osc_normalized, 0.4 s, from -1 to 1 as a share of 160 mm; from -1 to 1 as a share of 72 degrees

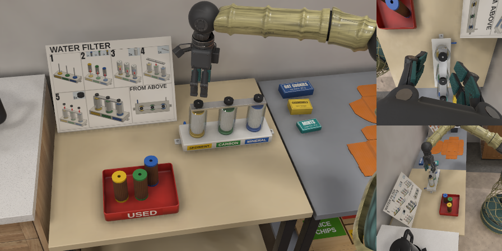R 773 -454 257, 0 0 -100, 50 -86 0, 65. Camera 135 426 1132, 44 -57 -70, -78 -63 2

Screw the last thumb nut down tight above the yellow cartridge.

[-0.221, 0.199, 0.272, 0.000, 0.000, 0.000, -0.43]
